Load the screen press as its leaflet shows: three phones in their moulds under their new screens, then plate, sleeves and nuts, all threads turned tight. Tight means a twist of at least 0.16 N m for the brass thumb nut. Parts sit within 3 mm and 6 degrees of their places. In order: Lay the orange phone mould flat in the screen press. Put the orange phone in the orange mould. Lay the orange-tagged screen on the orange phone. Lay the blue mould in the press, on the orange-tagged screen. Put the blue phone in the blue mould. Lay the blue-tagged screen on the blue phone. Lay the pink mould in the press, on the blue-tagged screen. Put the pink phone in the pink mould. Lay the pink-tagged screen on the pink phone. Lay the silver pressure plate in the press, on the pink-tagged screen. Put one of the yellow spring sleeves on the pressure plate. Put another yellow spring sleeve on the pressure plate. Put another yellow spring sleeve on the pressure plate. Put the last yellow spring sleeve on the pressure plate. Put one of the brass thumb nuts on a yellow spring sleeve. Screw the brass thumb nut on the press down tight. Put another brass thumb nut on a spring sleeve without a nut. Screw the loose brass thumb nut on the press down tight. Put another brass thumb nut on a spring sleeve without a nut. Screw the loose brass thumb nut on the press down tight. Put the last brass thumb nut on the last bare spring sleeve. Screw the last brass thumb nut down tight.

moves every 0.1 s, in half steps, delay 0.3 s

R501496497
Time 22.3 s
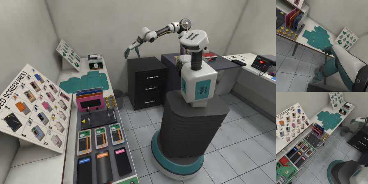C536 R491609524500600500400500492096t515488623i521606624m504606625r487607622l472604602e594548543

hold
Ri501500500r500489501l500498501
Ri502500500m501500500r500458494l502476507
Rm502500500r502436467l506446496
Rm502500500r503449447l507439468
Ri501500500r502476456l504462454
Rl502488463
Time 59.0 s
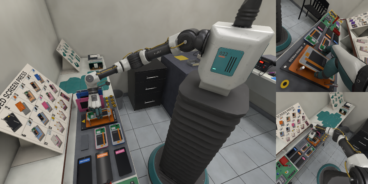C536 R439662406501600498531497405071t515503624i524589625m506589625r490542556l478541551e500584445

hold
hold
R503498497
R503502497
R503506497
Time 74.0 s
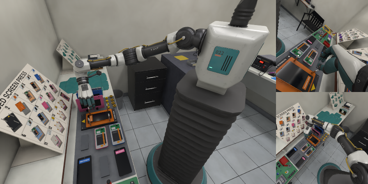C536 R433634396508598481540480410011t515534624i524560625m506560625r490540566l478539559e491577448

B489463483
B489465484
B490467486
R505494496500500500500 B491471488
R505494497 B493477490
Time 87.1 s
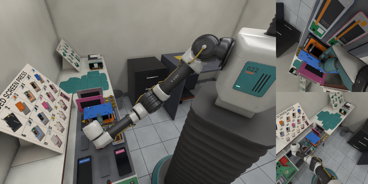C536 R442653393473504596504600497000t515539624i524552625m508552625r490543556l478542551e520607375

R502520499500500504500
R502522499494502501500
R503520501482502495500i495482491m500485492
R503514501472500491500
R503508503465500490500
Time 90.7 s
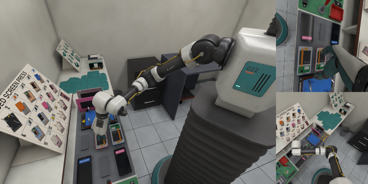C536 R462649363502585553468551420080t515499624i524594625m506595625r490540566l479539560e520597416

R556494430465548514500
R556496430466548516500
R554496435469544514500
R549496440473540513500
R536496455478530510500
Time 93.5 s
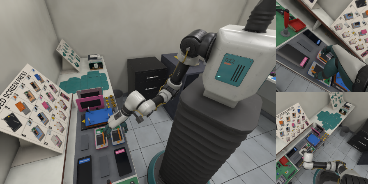C536 R474648360498600499407498464080t515499624i524594625m506595625r490540566l479539560e555621419

B497494494
hold
hold
hold
hold
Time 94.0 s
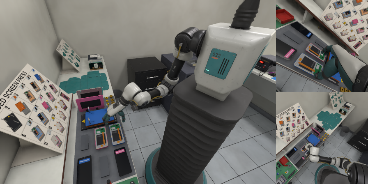C536 R471648376498600499405498469080t515499624i524594625m506595625r490540566l479539560e555622432

hold
hold
hold
hold
hold
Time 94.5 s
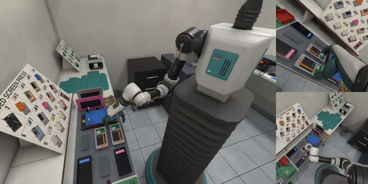C536 R471648375498600500405498469080t515499624i524594625m506595625r490540566l479539560e554621433

hold
R502518499
R502540499
R504568498
R503578497
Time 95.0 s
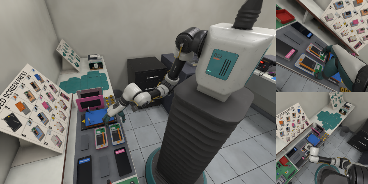C536 R471648375498600499405498469080t515499624i524594625m506595625r490540566l479539560e554621432

R505574496
R503556497
R501542497
R502532499
R500516500
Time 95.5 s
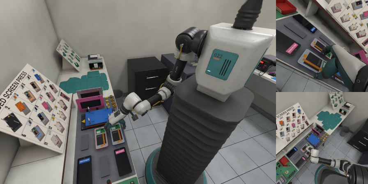C536 R471665375498600500405498469080t515499624i524594625m506595625r490540566l479539560e559622431

R502504499
hold
R501498497
hold
Rt500511500i500494500m500489500
hold
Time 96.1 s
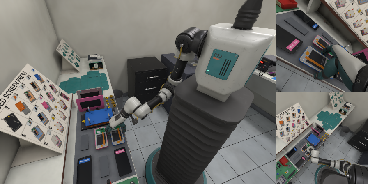C536 R471671375498600500405498469080t515499624i524594625m506595625r490540566l479539560e560622430

Rt500505500i500494500m500495500
Ri500498500m500500499
Rt500508500i500496500m500497499r500500499l500500499
Rt501515500i499493500m500493499r500500497l501500498
Rt501520499i499491500m500491499l501500497
Rm500491499r500500497
R501482497t501519499i499490500m500490499r500500497l501501497
R499458498r500500497
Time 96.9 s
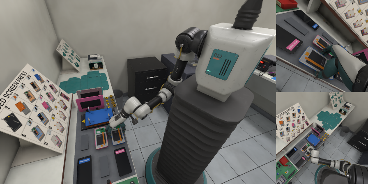C536 R471671375498600500405498469068t515506624i524588625m506588625r490540564l479539558e560622430

R498426501500498500500r500500497l500500498
R495396504500494500500r500500497l500500498
R487396510500482500500
R473424522500464500500i500490500r500501498l500501498
R464460532502450499500
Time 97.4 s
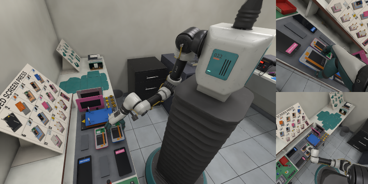C536 R471661375498600499405498468067t515506624i523588625m506588625r490540560l479539554e559622431

R460482536500444500500
R461492536500446500500t500519499r499501499l500501499
R461494536500446500500
R460494534500446500500
R459494535499444498500r500501499l500501499
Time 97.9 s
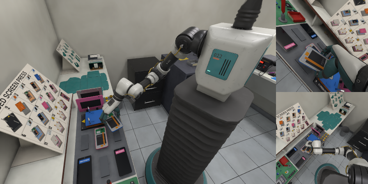C536 R463648382498600499422498437067t515506624i524588625m507588625r490541558l479540552e539609454

R460496536499446498500
R458494537500446500500
R458494537500446500500
R460494534500446500500
R462494533498444501500
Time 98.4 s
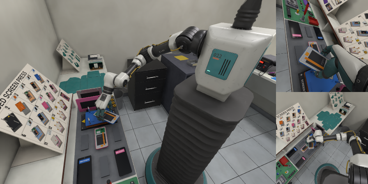C536 R453648391499600499459499409067t515506624i524588625m507588625r490542556l478542551e518582470

R463494535498444501500
R463496535500444500500
R464502532500448500500t502519499i499491500r500501500
R473520523500456500500
R485546516502472499500
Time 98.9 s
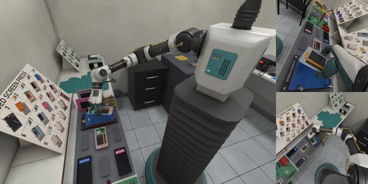C536 R443647401499600498505498400067t515506624i524588625m507588625r490542556l478542551e509580463

R496562506502486499500
R501560502
R502542499
R504518500
hold
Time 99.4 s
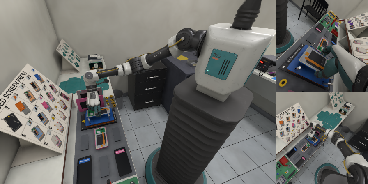C536 R437657405501600497531497405067t515506624i524588625m507588625r490543556l478542551e503590443

hold
hold
hold
hold
R503494501
hold
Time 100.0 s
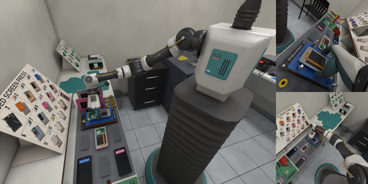C536 R438661406500600498531498405067t515506624i524588625m507588625r490543556l478542551e502592439

hold
R504494500
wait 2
R505498496500498500500
R506504493
R504508494500498500500
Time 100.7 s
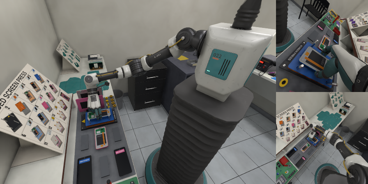C536 R438661406500600498531498405067t515506624i524588625m507588625r490543556l478542551e502592440

R503508497
R504502498
hold
hold
Rt500510500i500495500m499495500
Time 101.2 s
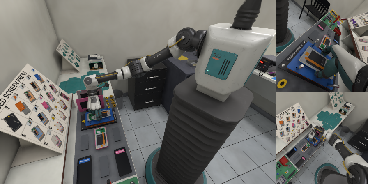C536 R438663405501600498532498405067t516506624i524588625m507588625r490543556l478542551e502593437

Rt501500500i500499500m500499500
Rt500498500i500502500m500502500
Rt500496500i500504500m500504500
Rt500496500i500505500m500505500
Rm500503500
hold
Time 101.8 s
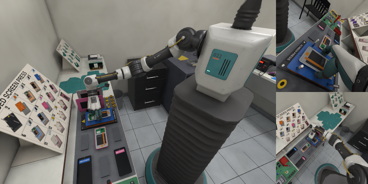C536 R438663405501600498532498405070t516504624i524589625m506589625r490543556l478542551e502593437

Rt500498500
hold
R502494499
R502484499
R504468498r500499501l500499501
R505444491500504500500t500501500r500500503
R503422474500514500500i500499500r500499504l501498505
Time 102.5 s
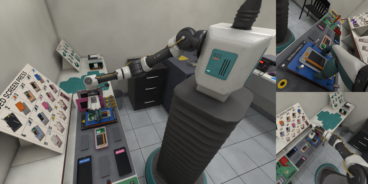C536 R438663405501600498532498405079t515499624i524594625m506593625r490543556l478542551e502593437

R506424446500528500500r500497504l501499503
R510456412500544500500t500501500r500498506l501499506
R511484389500556500500
R510496379500562500500l500499504
R509498381498562501500r500500502l500500502
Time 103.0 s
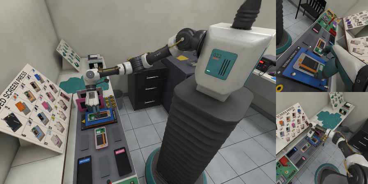C536 R438650400500600498523498403078t515500624i524593625m506593625r490541560l478540554e504589446

R509498381498562501500l500500501
R506500385498562501500
R506502385500562500500
R509508386500562500500
R509512386500562500500
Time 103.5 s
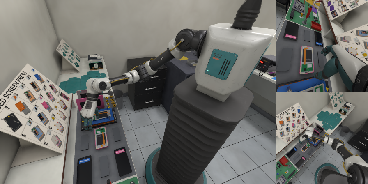C536 R440649372500600498474498404077t515501624i524593625m506593625r490540565l478539559e513603437

R508518388501562502500
R508522393503562501500
R509526396503560501500
R508524404503554501500
R510518421501544502500
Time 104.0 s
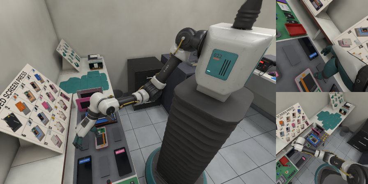C536 R441651344499600498428498430077t515501624i524593625m506593625r490540566l478539559e525615404

R506512442501532502500
R506508466500518500500
R504502485500508500500
R504498498
hold
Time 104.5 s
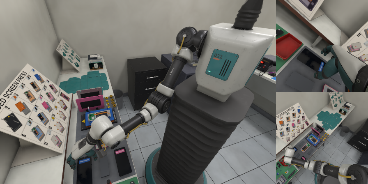C536 R442657323498600499406498466077t515501624i524593625m506593625r490540566l478539559e531610378

hold
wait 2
R503498501
R501498502
hold
hold
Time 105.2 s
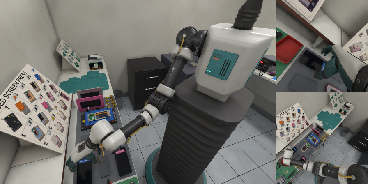C536 R442658321498600499405498469077t515501624i524593625m506593625r490540566l478539559e531609376

hold
R497518497
R491538495
R489552496
R492550497
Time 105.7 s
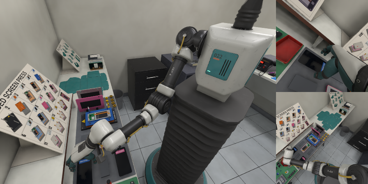C536 R442658321498600499405498469077t515501624i524593625m506593625r490540566l478539559e531609377

R497544497
R502534499
R504516498
hold
R504500500
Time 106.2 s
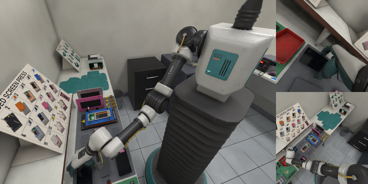C536 R439671321499600500405498469077t515501624i524593625m506593625r490540566l478539559e527606375

Rt500501500
hold
Rt500513500i500488500m500488500
Rt500505501i500496501m500498500
Rt500511501i499495501m500496500r500501498l501500498
Rt501513500i499496500m500497499r500500497
R503486501l501500497
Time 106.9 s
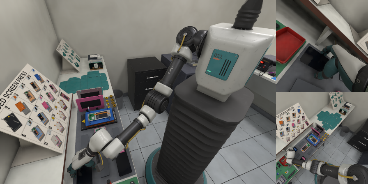C536 R439672320499600499405498469075t515501624i524590625m506591625r490540566l478539559e526605374

R502460504r500500497
R504424505i500494500r500500497l500500498
R513390509501498502500t500509500m500496500r500500497l500500498
R517390532500486500500r500500497l500500498
R512418565500468500500
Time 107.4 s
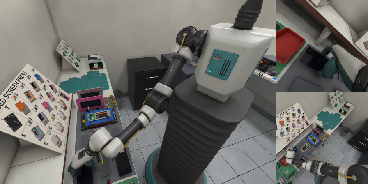C536 R439669321499600500405499469065t515507625i523587625m506587625r490540563l479539556e527606375

R503452593502452499500r500501497l500501498
R498478605502444499500
R494490606500444500500
R496496605500442500500r499501499l500501498
R498494605500442500500
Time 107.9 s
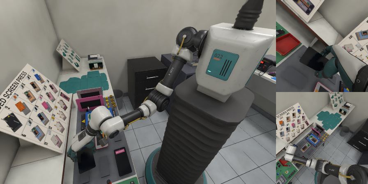C536 R441649332498600499412498452065t515507625i524586625m507587625r490540559l479540554e529613387

R498494605499442498500
R496494605499444498500r500501499
R496494605500444500500
R496494605500444500500
R495496608501444497500
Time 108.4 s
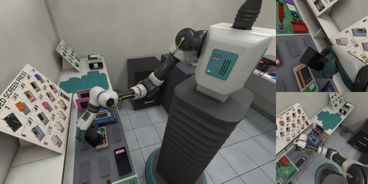C536 R440648357499600499445498417065t515507625i524586625m507587625r490542557l478541551e520612421

R494494606499444498500
R494494606500444500500
R495494604500444500500
R495496599500446500500
R496514581500456500500
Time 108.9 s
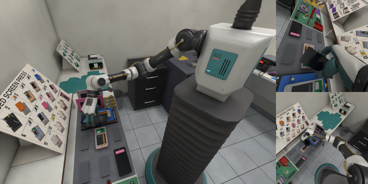C536 R439648383500600499490499401065t515507625i524586625m507587625r490542556l478541551e509596446

R498542552500472500500
R502562523502486499500
R503560507502494499500
R503542501
R504520498
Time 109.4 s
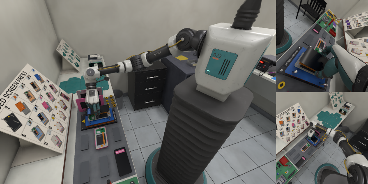C536 R438651405500600498529498404065t515507625i524586625m507587625r490542556l478541551e503588447

hold
hold
hold
hold
hold
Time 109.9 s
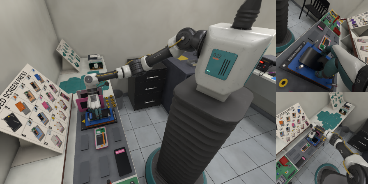C536 R438661406501600498531498405065t515507625i524586625m507587625r490542556l478541551e502592439

R504494498
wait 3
R504502498
R504508498500502500500
R505508496
hold
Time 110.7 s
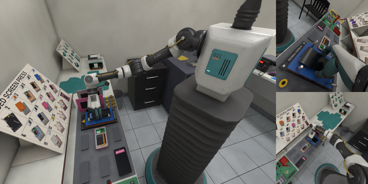C536 R438661406501600499531498405065t515507625i524586625m507587625r490542556l478541551e503592440

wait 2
Rt500505500i500497500m500498500
R502496499t501500500i500500501m500500501
Rt500498500i500502500m500502500
Rt500496500i500504500m500504500
Rm500504499
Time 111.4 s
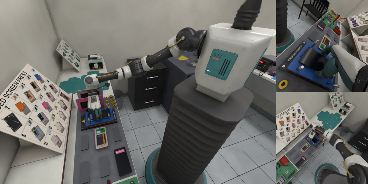C536 R438662405501600498530498405065t515506625i524586625m507587625r490542556l478541551e503593439

Ri500503500
Ri500502500m500502500r500500503l500500503
Rt500499500r500499504l500499503
Rr500500505l501498506
R504494500r500500504l500499503
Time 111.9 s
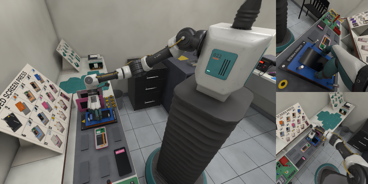C536 R438663405501600498530498405074t515502625i524591626m507591625r490542556l478541551e503592439

R504482500r500500504
R502462499l500500502
R502446499r500500502
R503438501r500500502
R504450500r500499501l501500502
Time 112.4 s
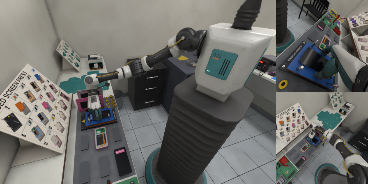C536 R438662405501600498530498405076t515501625i524592626m507592625r490542562l478540556e503592439

R504472498r500499501
Rr500499501
hold
hold
hold
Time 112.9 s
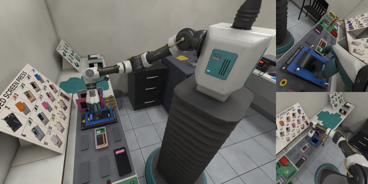C536 R438651405500600499530498405076t515501625i524592626m507592625r490541565l479539559e503588446

R503476501497500499500t500505500i500495500m500494500
R502454504492498497500t500511500i500489500m500488500
R498432510482496495500t500511500m500488500
R496428511475496494500t500510500i500489500m500488500
R494436511477498493500t500510500i500488500m500488500
R499454507483498492500t500509500i500487500m500488500
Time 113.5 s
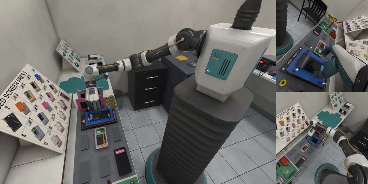C536 R438646405502600495531495405061t515508625i524584626m507584625r490540566l479540559e502586448

R502472504491498495500t500509500i500487500m500488500
Rt500510500i500493500m500489500
Rt500511500i500493500m500495500
Rt500501499i499496499
Rt501505499i499494499m499496499r500500499l500500499
